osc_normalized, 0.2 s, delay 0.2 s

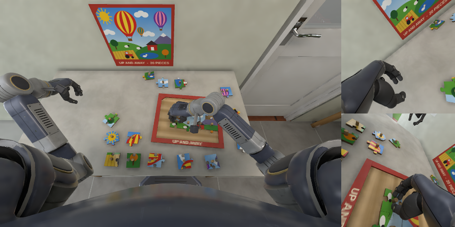R 377 -29 34, 0 3 -100, 38 93 3, 13, tips 15 32 124, 24 60 126, 6 60 124, -10 41 61, -21 40 55. L 444 426 136, 0 0 -100, -100 0 0, 26, tips 15 -26 124, 24 -68 125, 6 -67 125, -10 -40 66, -21 -40 59. Base. Head 0 62. Camera 97 1 636, 47 0 -88, 0 -100 0

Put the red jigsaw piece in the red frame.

[-0.080, 0.043, 0.101, 0.000, 0.000, 0.101, 0.47, 0.000, 0.000, 0.000, 0.000, 0.000, 0.000, 0.000, 0.000, 0.000, 0.000, 0.000, 0.006, 0.000, 0.001, 0.006, 0.000, 0.000, 0.000, 0.000, 0.000, 0.000, 0.45, 0.000, 0.000, 0.000, 0.000, 0.000, 0.000, 0.000, 0.000, 0.000, 0.000, 0.000, 0.000, 0.000, 0.000, 0.000, 0.000, 0.000, 0.000, 0.000, 0.000]
